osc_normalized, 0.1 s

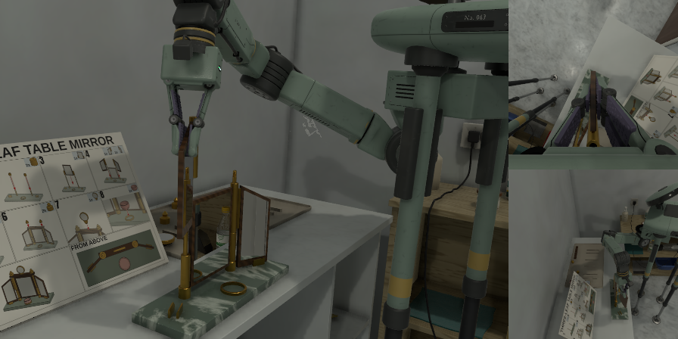R 194 581 300, -20 17 -96, 66 75 0, 7. Base. Camera -483 946 428, 79 -58 -21, -58 -81 5

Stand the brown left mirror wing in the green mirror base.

[0.025, 0.003, -0.016, -0.002, -0.007, 0.001, 1.00, 0.000, 0.000, 0.000]
